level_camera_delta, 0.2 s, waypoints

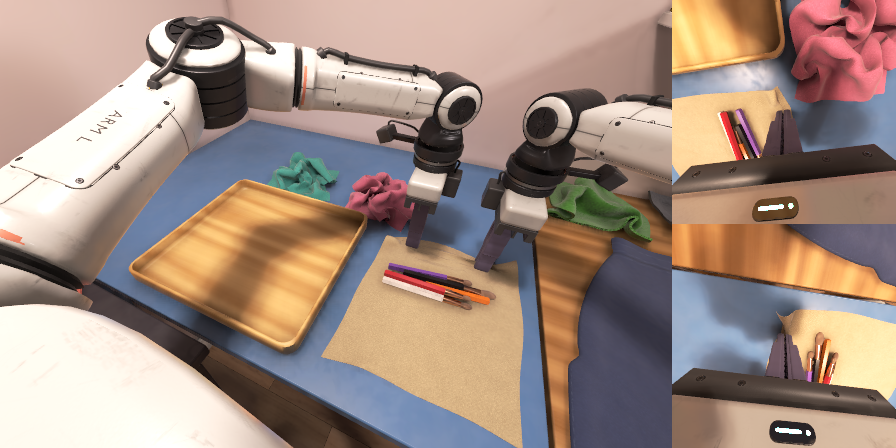R 265 385 326, 0 100 1, -42 0 -91, 2. L 152 385 383, 0 100 0, 42 0 91, 2. Base. Head 32 42. Camera 398, 0 67 74, 100 0 0

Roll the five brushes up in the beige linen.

R500501500500500500501 L499502500500500500502 B500500500 E501500
